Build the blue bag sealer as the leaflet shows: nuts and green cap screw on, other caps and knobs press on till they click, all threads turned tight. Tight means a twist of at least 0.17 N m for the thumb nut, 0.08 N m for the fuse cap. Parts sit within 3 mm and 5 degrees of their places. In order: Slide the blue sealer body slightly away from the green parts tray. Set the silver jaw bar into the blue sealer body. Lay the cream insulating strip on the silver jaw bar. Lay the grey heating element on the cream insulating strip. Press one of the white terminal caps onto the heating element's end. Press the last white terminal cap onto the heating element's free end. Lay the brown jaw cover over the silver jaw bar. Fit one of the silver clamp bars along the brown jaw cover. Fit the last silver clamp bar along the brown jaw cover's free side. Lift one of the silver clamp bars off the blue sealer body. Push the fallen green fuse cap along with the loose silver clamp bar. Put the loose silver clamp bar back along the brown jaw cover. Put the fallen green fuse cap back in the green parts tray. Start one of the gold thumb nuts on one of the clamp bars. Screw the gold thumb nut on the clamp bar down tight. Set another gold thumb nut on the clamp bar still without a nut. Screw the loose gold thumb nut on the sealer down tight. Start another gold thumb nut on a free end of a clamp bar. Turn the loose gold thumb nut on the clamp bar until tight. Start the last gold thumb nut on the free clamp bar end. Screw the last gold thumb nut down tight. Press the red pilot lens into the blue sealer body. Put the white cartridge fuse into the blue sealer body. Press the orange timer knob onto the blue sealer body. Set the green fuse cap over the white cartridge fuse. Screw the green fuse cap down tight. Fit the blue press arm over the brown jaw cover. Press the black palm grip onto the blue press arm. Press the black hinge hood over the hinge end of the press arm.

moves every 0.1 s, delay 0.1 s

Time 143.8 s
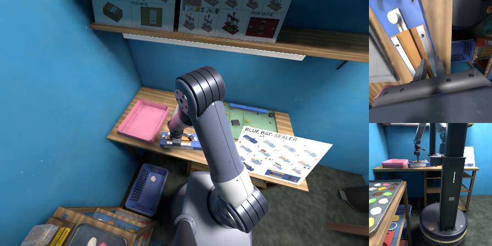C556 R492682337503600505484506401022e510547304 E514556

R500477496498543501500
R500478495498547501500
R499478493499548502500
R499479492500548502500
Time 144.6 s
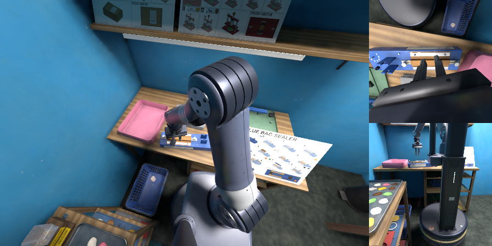C556 R490664331501600500400501496022e517536292 E514556

R499491494500524501500
R500495497500511501500
hold
hold
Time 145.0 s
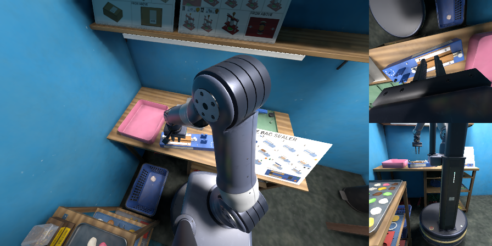C556 R489662329500600500402500518022e518534290 E514556

hold
B497500500
B489500500
B476500500
B463500500
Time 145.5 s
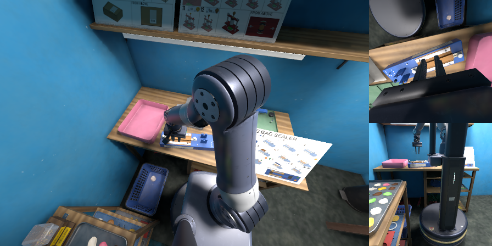C556 R489662329500600499402500518022e517534287 E514556

R500499497 B453500500
B445500500
B440500500
B436500500
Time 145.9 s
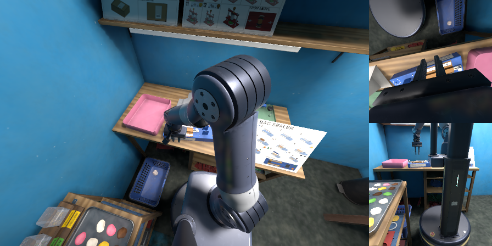C556 R489662329500600500402500517022e517534286 E514556

B435500501
B437500501
B440500500
B446500500
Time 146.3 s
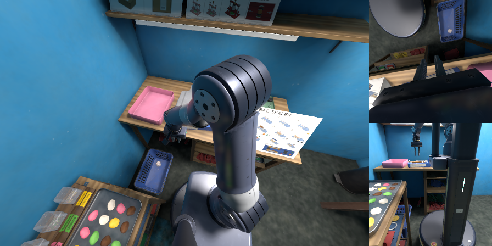C557 R488663324500600498402500518022e515534276 E514556

B458500500
B470500500
B484500500
hold
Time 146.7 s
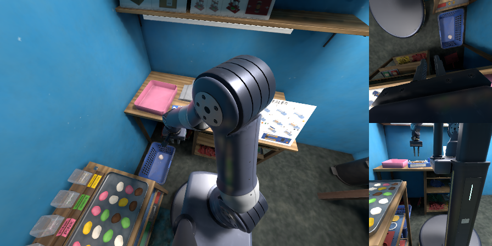C556 R488662324500600500402500517022e517534281 E514556

hold
hold
hold
hold
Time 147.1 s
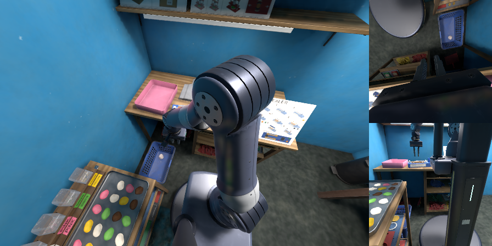C557 R488663324500600499402500517022e516534281 E514556

hold
hold
R501501498
R501503498
R501506498e500510511
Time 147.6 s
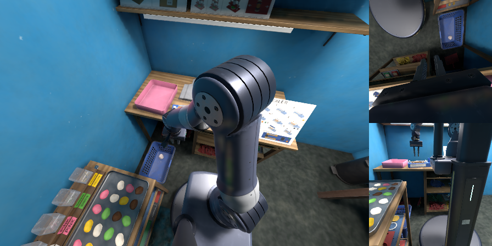C557 R488663324500600500402500517022e516534281 E514556

R500509499e501514510
R500512498e501517509
R500515498e500520510
R500518498e500523510
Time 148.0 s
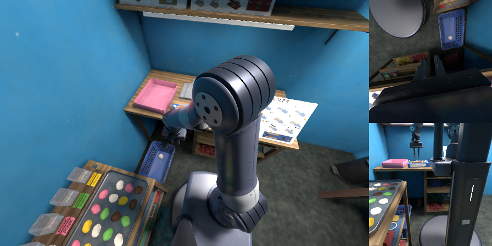C556 R488663324500600500402500517022e516535281 E514556

R500521499e500525511
R500524499e499527512
R501526498e498528513
R501526498e498528513
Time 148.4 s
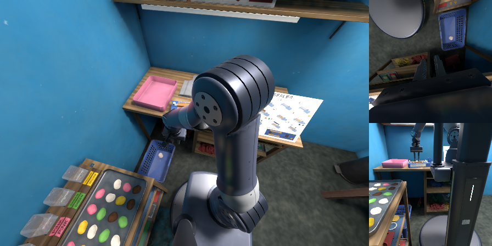C557 R488663324500600500402500517022e516535282 E514556

R500523498e499526511
R500522499e500526511
R500521499e500525510
R500521499e500525510
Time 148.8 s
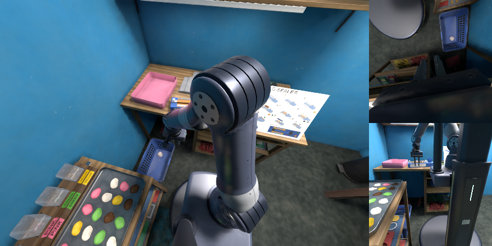C556 R488664324500600499402500517022e516536283 E514556

R500519498e501524509
R500520498e500525510
R500520498e500525510
R500520499e500525509
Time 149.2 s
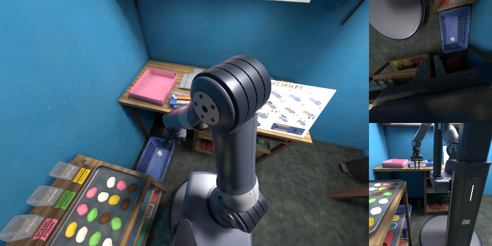C556 R488664324500600499402500517022e516536283 E514556

R501521499e500525510
R501521499e500525510
R500521498e500525509
R500522498e500526509
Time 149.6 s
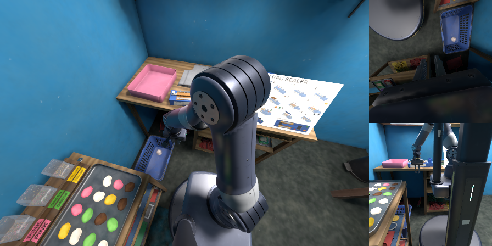C557 R488664324500600500402500517022e516536283 E514556

R500522498e500526509
R500522499e500526510
R500521499e500525509
R501521499e500525509
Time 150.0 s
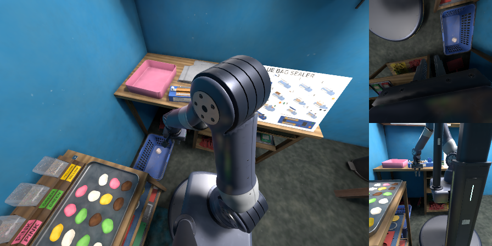C556 R488664324500600500402500517022e516536283 E514556

R501522499e500525509
R500522498e500526509
R500522498e500526509
R500520499e500525508
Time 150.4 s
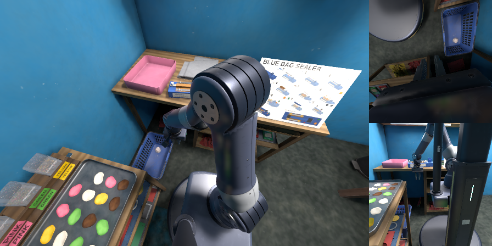C557 R488664324500600500402500517022e516536283 E514556

R500521499e500525509
R500523499e499526510
R501523499e499526510
R501522499e500525509
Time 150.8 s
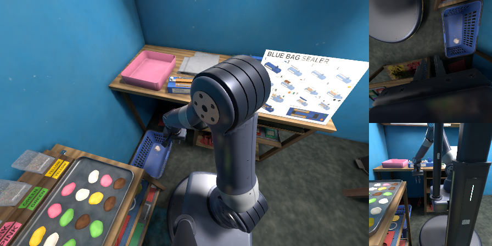C557 R488664325500600499402500517022e516536284 E514556

R500521498e500525508
R500520498e500525508
R500520499e500524508
R500521499e500524509
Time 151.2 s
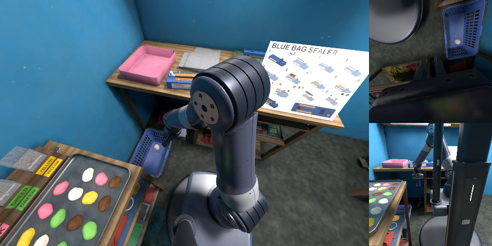C557 R488664325500600500402500517022e516536284 E514556

R500521499e499525509
R500521499e500524508
R500520499e500524508
R501521499e500524508
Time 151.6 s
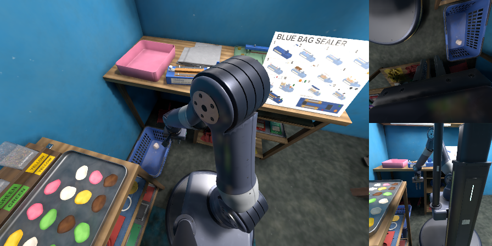C556 R488664325500600500402500517022e516536284 E514556

R501521499e500524508
R500519499e500524507
R500516499e502522505
R500513499e502520504
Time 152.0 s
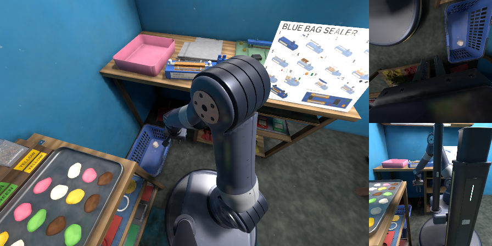C557 R488664325500600500402500517022e517535284 E514556

R500510499e501515506
R500507499e499510508
Re499507509
hold
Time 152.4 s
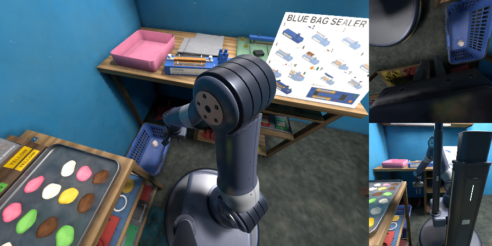C557 R488662325500600500402500517022e517534283 E514556

hold
hold
R500504499
R500509499e499512508
R500515498e500519507
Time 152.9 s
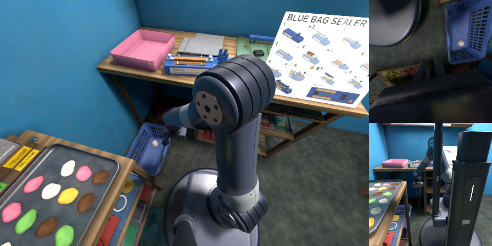C556 R488663325500600500402500517022e517535284 E514556

R501520498e500524507
R501525499e498526510
R500527499e497527511
R500526499e497527510
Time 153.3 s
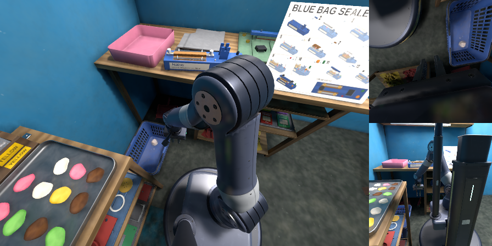C556 R489664325500600500402500517022e516536284 E514556

R500523499e499525508
R500521499e500524507
R500521499e500524507
R500521499e500524507
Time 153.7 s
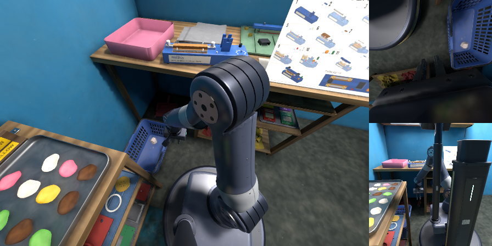C556 R489664325500600500402500517022e516536285 E514556

R500521500e500524507
R500520500e500524506
R501521499e500525506
R501522499e500524507
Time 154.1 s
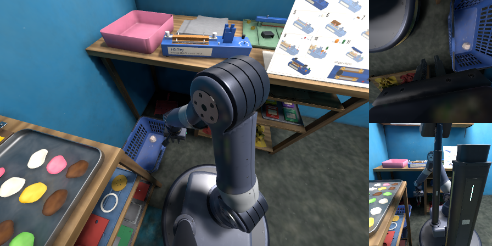C556 R489664326500600500402500517022e516536285 E514556

R500521499e499524507
R500520499e499524506
R500517499e501522504
R500513499e502519503
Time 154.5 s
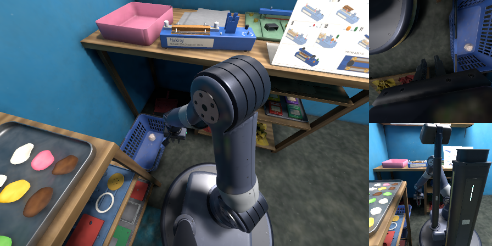C556 R489664326500600500402500517022e517536285 E514556

hold
hold
hold
hold
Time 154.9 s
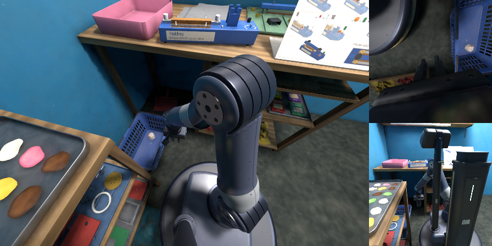C556 R489662326500600500402500517022e517534284 E514556

hold
R510509508505502497500
R521518517510505494500
R527523523513507491500
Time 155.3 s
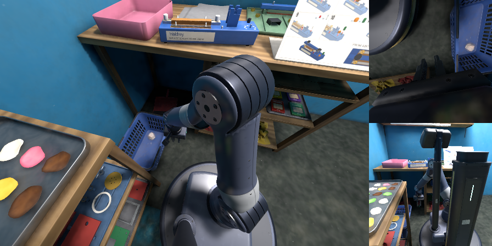C556 R491665328503600504402502520022e516535287 E514556

R529524525514507490500
R531525526515507490500
R532525526515507490500
R532525526515508490500
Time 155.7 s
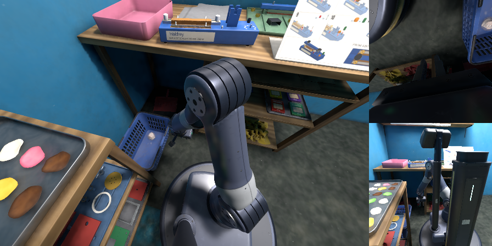C556 R504675339518596523405511531022e512542296 E514556

R531525526516508490500
R529527524516507489500
R527530522516507489500
R524533519516507490500
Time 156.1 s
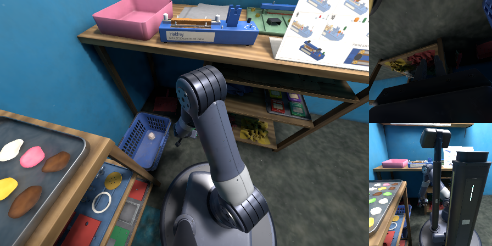C557 R517686350536585539412517543022e506556309 E514556

R521535516515507490500
R517537513515508490500
R514539510516508490500
R511540507516507490500
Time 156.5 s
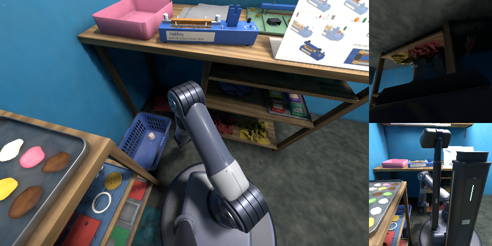C557 R525701356552568551420519557022e497580320 E514556

R510540505515507490500
R508540503515507490500
R507541502513506491500
R506544503508504494500
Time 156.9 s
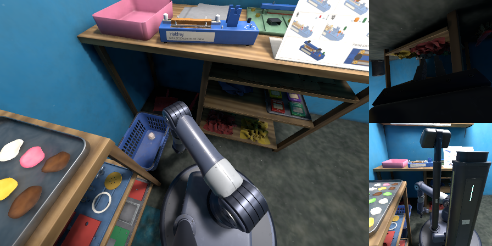C557 R529719359567547557429517569022e490609323 E514556

R506545503
R505541502
R504534502
R503525502
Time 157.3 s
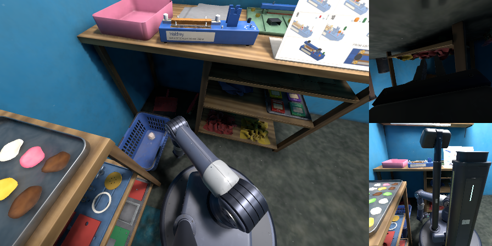C557 R532737360570542558432516571022e492629323 E514556

R502517501
R501509500
hold
hold
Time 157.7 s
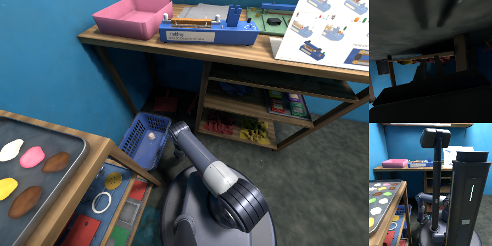C557 R532743360570542558432516571022e493633323 E514556

hold
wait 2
R499501500
hold
hold
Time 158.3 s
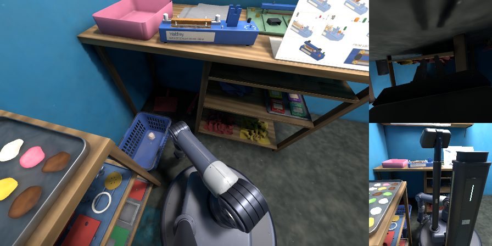C557 R532743360570542558431516571022e493633323 E514556

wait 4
R514500503499499499500
R528500506498499498500
R536501507498499498500
R539501508497499498500
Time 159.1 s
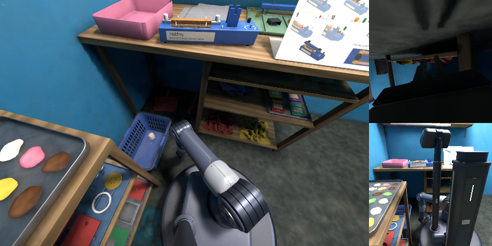C557 R538743362570542558431518570022e497633326 E514556

R542501508497498497500
R541500509497498497500
R536501507497499497500
R529500506498499498500
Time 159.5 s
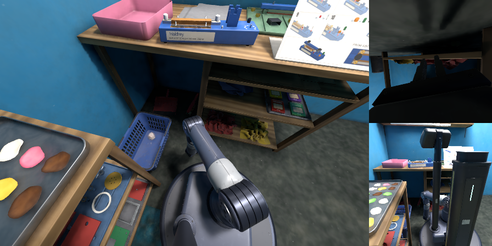C557 R557743366570542557430525567022e516633334 E514556

R523500504499499498500
R516500503499500499500
R508501501
R503500500500500500500
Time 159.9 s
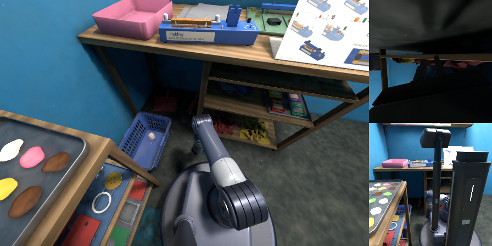C557 R566744367571542557430528566022e523633336 E514556

hold
hold
hold
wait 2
R490491496
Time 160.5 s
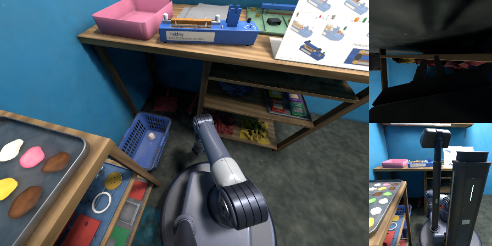C557 R566743367571542557430528566022e523633336 E514556

R479480492500500501500
R469472489496500505500
R464468486493500509500
R460462484491500512500
